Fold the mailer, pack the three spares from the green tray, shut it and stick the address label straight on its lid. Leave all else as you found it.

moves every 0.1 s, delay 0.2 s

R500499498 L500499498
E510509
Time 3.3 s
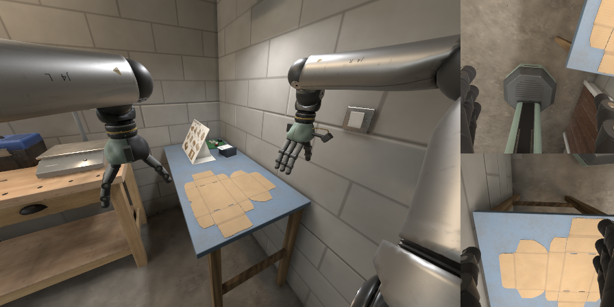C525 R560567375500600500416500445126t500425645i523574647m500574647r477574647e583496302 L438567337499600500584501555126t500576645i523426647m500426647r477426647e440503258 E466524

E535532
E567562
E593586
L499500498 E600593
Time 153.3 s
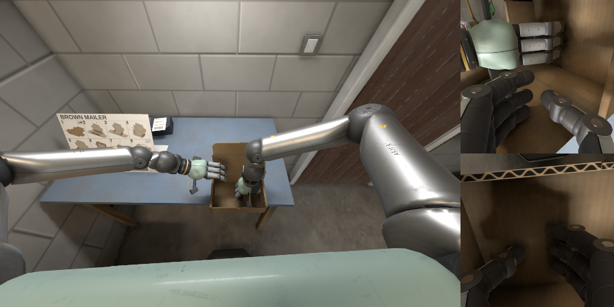C553 R519674321498600504400498499026t500477644i523521646m500522647r477521647e585566320 L492645333582556510443581514008t500513645i523488647m500488646r477484648e377567288 E497552

L501501505
Rt500495503 Lr500501500
L502500502r500502499
Lr500503499
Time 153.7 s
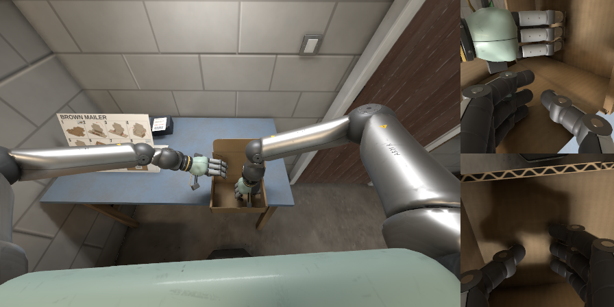C553 R519674321498600504400498499026t500477645i523521647m500522647r477521647e585566320 L492645335582556510443581514008t500513645i523488647m500488646r477484648e378567289 E497552

L501500502r500503498
L501501502r500504498
L501501502
Rt500495502i500498501 Lr500505498
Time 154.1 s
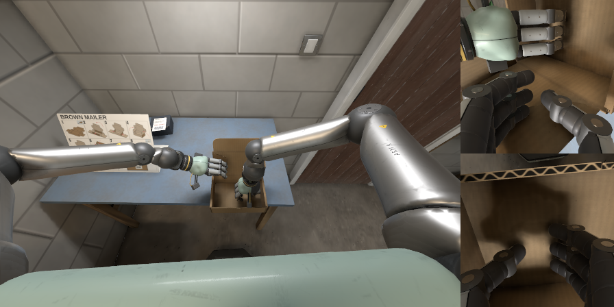C553 R519674321498600504400498499026t500478645i523521647m500522647r477521647e585566320 L492645335582556510443581514008t500513645i523488647m500488646r477485647e378567289 E497552

hold
Lr500506498
hold
L500500497r500507498
L498500486e494497494
L492500477r500507498e488496487
L482500474498500500500r500508497e482496479
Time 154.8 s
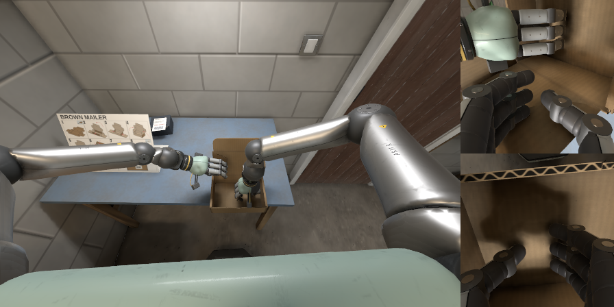C553 R519674321498600504400498499026t500478645i523522647m500522647r477521647e585566320 L492645333582556510443581514008t500513645i523488647m500488646r477486647e377567288 E497552

Ri500497501 L474500484497500500500r500509497e482495478
L468501502495499500500m500501500e487493484
L469501520494499500500r500508497
L475500532494500500500r500501500
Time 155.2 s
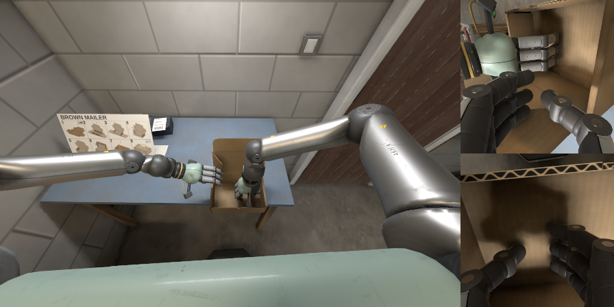C553 R519674322498600504400498499026t500478645i523521646m500522647r477521647e585566321 L482645327582557508443581511008t500513645i523488647m500488646r477491646e371564280 E497552

L483500530495500500500r500496501
L494500515r500495502
L499500504
L501499500500500501500r500497501
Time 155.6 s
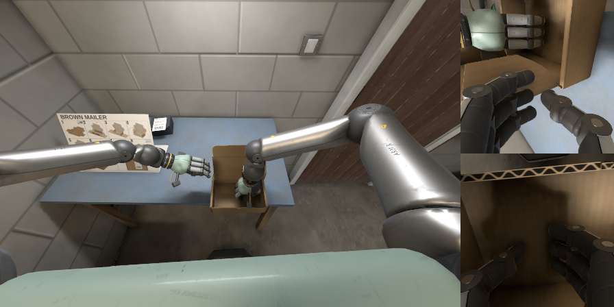C553 R519674321498600504400498499026t500478645i523521646m500522647r477521647e585566320 L474645337582557504443582506007t500513645i523488647m500488646r477491646e372563282 E497552

hold
hold
hold
hold
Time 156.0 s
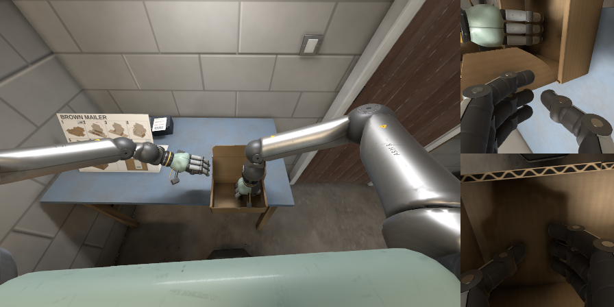C553 R519674321498600504400498499026t500478645i523521646m500522647r477521647e585566320 L474645337582557504443582506007t500513645i523488647m500488646r477488647e372563282 E497552

L502501500
hold
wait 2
R506508498 L500501484503500504500t500503500i500497500m500497500r500497500
R506499498 L498503468505499508500t500507500i500494500m500493500r500494500
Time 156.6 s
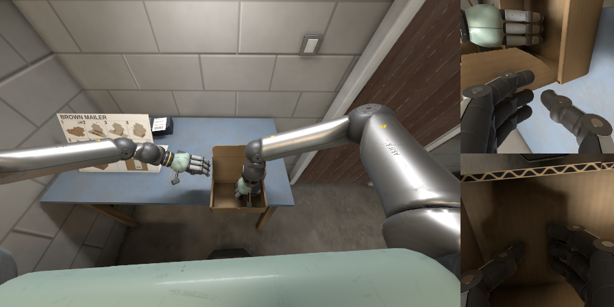C553 R519674321498600504400498499026t500478645i523521646m500522647r477521647e585566320 L474645337582557505443582506007t500513645i523488647m500488646r477488647e372563282 E497552

R505485497 L497503458507498512500t500509500i500491500m500491500r500491500e486490480
R502470496 L499502456507497514500t500508500i500493500
R499460490504500501500t500502499i500501499 L503502464506497516500
R500458484506500501500e504473501 L506504473505497518500
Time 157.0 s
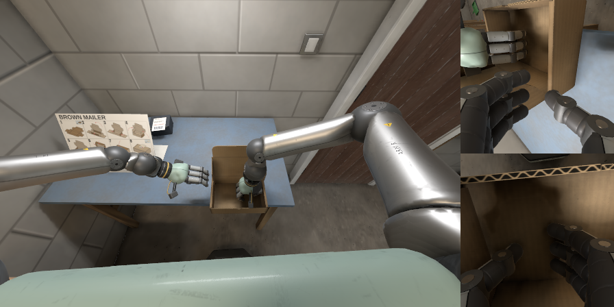C553 R520668319498600505400498499030t500474647i523519648m500522647r477521647e586562319 L472647321572569513430571511022t500520645i523481647m500481646r477481647e366560272 E497552

R511465481504499502500t500503498 L508503481505497518500
R525473482502499503500 L509503484504496518500
R539481486500500505500i500501500 L510503487504496519500
R546487491498500506500 L511504489503496519500e545484552
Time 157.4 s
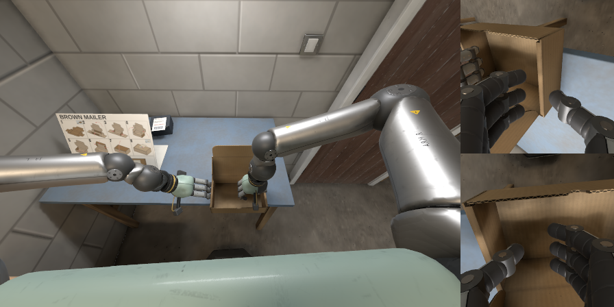C553 R524652313495599511400495498027t500476645i523521647m500522647r477521647e595552317 L475648312551583521414550511026t500523645i523479647m500479646r477479647e371557280 E497552

R549491495497499507500 L511505495502495519500e559481557
R548492500497499509500t500501500i500498500m500497500r500498500 L510507502501495519500
R546491506497499510500t500505500i500495500m500494500r500495500 L509507507500495519500
R543489514497498510500t500508500r500495500 L508508508499494519500
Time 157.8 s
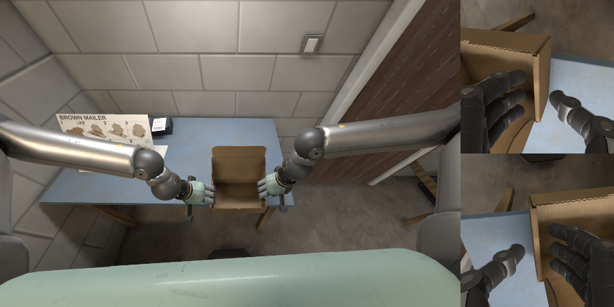C553 R546647311482598507402482498026t500477645i523520647m500521647r477521647e623551296 L478652310522594526403522505026t500523645i523479647m500479646r477479647e392551302 E497552

R539487522498497510500t500504500i500495500m500494500r500495500 L507513506499495516500
R533486528499497510500t500505500i500495500m500494500r500495500 L505519505500496512500
R527486528500497509500t500501500i500499500m500499500r500499500 L501524502500498507500
R522488524501497507500t500509497i500496498m500495498r500496498 L499526500
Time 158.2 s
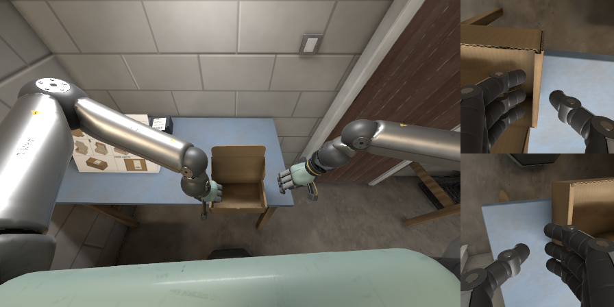C553 R559643320469595503405469495014t500482645i523515647m500515647r477515647e637552274 L480657313502597526400502500026t500523645i523479647m500479646r477479647e418549314 E497552

R512493512500498504500t500501500i500498500m500499499r500498500 L499516499
Rt500501500i500499500m500498500r500499500
Rt500509496i500495498m500494498r500494498 L499500498
Rt500499501i500499500m500500501r500499500 Lt500498500i500502500m500501500r500502500
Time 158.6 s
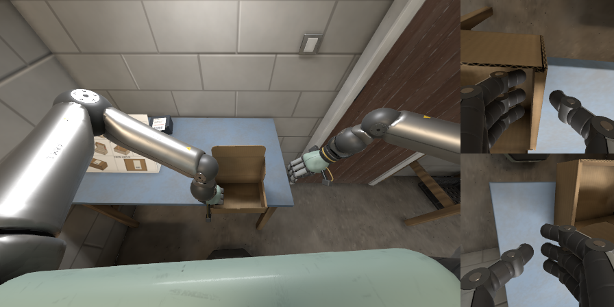C553 R566639327462592502408462493008t500486644i523513646m500512646r477513646e639552269 L481664313500597526400500499026t500523645i523479647m500479646r477479647e422555315 E497552

R499500499t500503499i500498499m500498499r500498499 Lt500495500i500506500m500504500r500505500
Rt500509497i500495499m500495499r500495499 Lr500505500
Rt500499501i500501501m500501500r500501501 Lt500495500i500506500m500504500r500505500
Rt500497502m500503501 Lt500495500i500506500m500505500r500505500
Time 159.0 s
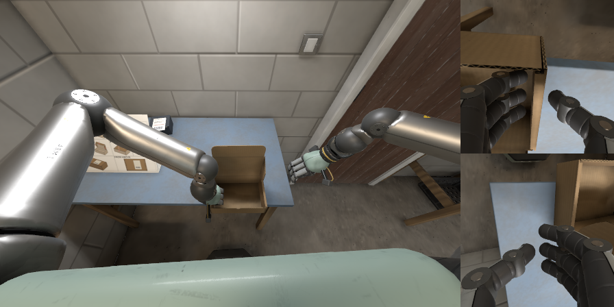C553 R566640327462592502408462493001t500490643i523510645m500509646r477510645e639552270 L481664313500597526400500499021t500520645i523483647m500482646r477482647e422555315 E497552

Rt500494503 Lt500495500i500506500r500505500
Lt500495500i500506500m500505500r500505500
Lt500495500i500506500m500505500r500506500
Rr500501500 Lt500499500i500501499m500505500r500506500
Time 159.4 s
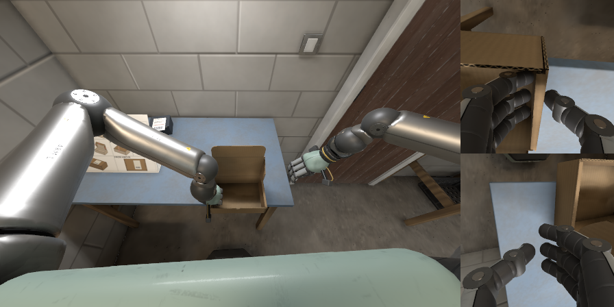C553 R566640327462593502408462493006t500487645i523511646m500511646r477511646e639552270 L481664313500597526400500499010t500515645i523489647m500487646r477488647e422555315 E497552

Lm500505500r500506500
Lt500500499m500505500r500501499
Lt500486494i500509497m500505498r500507497
Lt500473487i500515495m500510495r500512494
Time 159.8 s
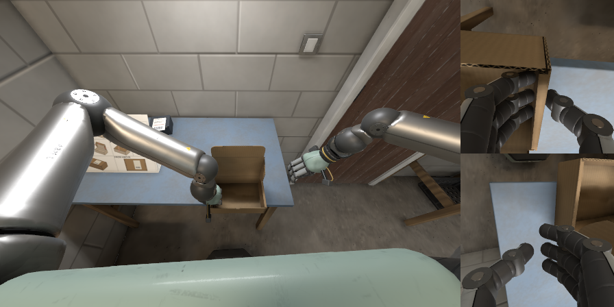C553 R566640327462593502408462493007t500487645i523511646m500512646r477512646e639552270 L481664313500597526400500499007t500516646i523489646m500491647r477491647e422555315 E497552

Lt500465479i500519492m500515492r500518492
Lr500517491
Lt500468480i500519491m500516492r500518491
hold
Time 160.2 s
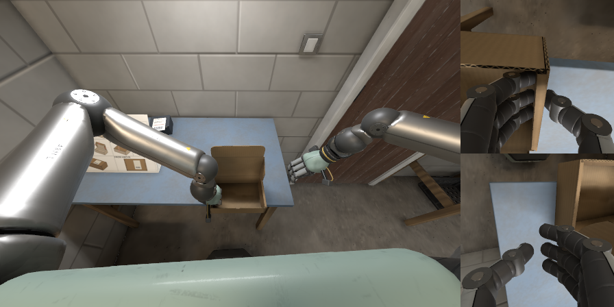C553 R566640327462593502408462493007t500487645i523511646m500512646r477512646e639552270 L481664313500597526400500499004t500512645i523491647m500491646r477492647e422555315 E497552

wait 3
L498499498
R499499498
L498499498
hold
L499499499
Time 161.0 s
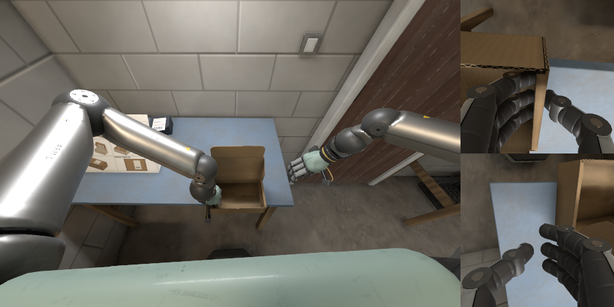C553 R566640326462593502408462493007t500487645i523511646m500512646r477512646e639552269 L481664312500597526400500499004t500512645i523491647m500491646r477492647e421555315 E497552

hold
B504501499
B513502495
B524503491
B535504487
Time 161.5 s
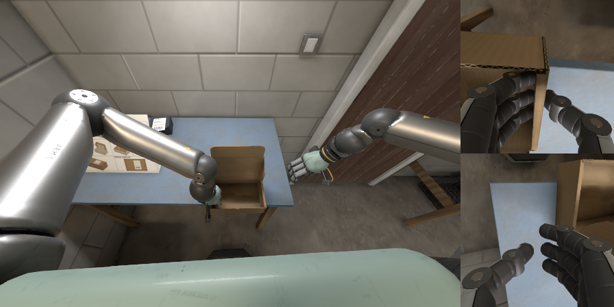C553 R566639327462592502408462492007t500487645i523511646m500512646r477512646e639552271 L480664313500597526400500499004t500512645i523491646m500491646r477492647e421555317 E497552

B544505484
B548506482
B550506482
B549506482
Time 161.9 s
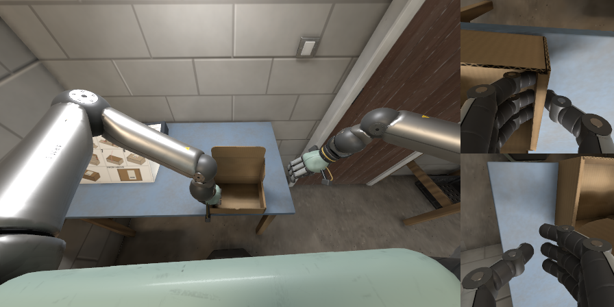C553 R566640327462593502408462493007t500487645i523511646m500512646r477512646e639552272 L480664313500597526400500499004t500512645i523492646m500491646r477491647e421555319 E497552

B547505482
B541505484
B532504488
B522503492
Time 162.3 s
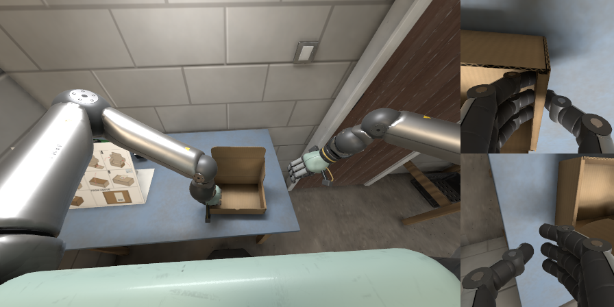C553 R566640326462593502408462493007t500487645i523511646m500512646r477512646e639552269 L481664312500597526400500499004t500512645i523492646m500491646r477491647e422555314 E497552

B510501496
Lt500469481i500519491 B506505493
B512513481
B524523465
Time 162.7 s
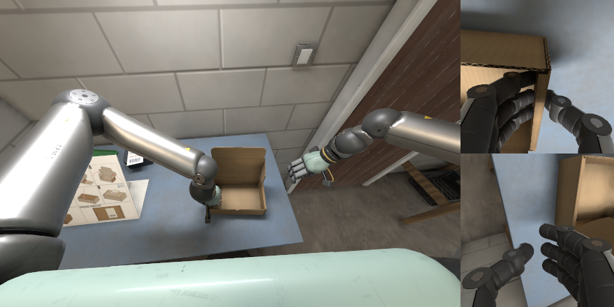C553 R566640326462592502408462492007t500487645i523511646m500512646r477512646e639552268 L480664312500597526400500499004t500512645i523491646m500491646r477491647e421555314 E497552

B535531452
B542536444
B544538440
B542536442
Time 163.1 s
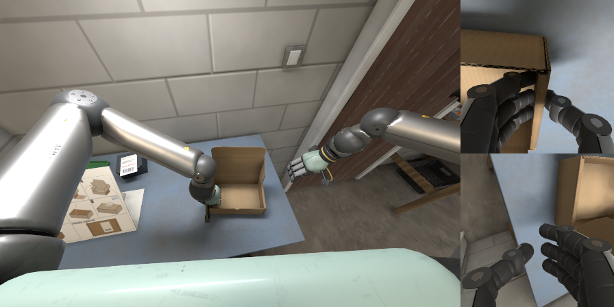C553 R566640327462593502408463493007t500487645i523511646m500512646r477512646e639552271 L480664313500597526400500499004t500512645i523492646m500491646r477491647e420555316 E497552

B537532448
Li500520490m500516492 B528525459
B517516474
B506506490
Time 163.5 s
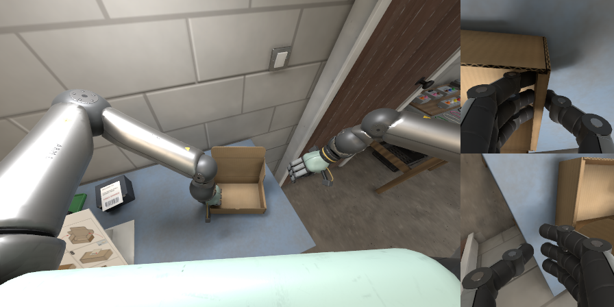C553 R566640326462593502408462493007t500487645i523512646m500512646r477512646e640552268 L481664312500597526400500499004t500512645i523492646m500491646r477491647e422555317 E497552

hold
hold
hold
hold
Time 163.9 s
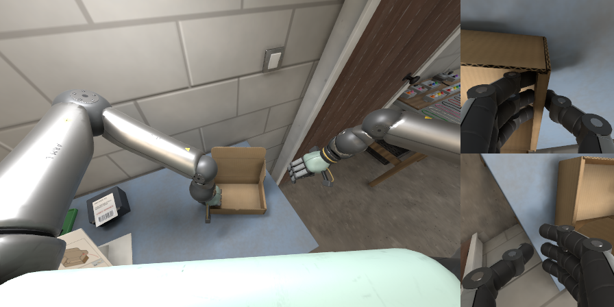C553 R566639326462593502408462493007t500487645i523512646m500512646r477512646e640552269 L481664312500597526400500499004t500512645i523492646m500491646r477492647e422555315 E497552

hold
hold
hold
hold
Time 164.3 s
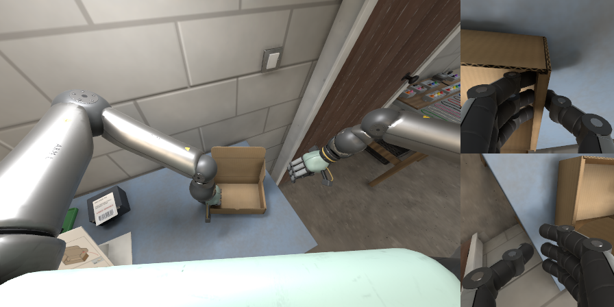C553 R566640326462593502408462493007t500487645i523512646m500512646r477512646e639552269 L480664312500597526400500499004t500512645i523492646m500491646r477491647e421555315 E497552

hold
L488499499500496500500
L477500499500492500500
L471500498500490500500
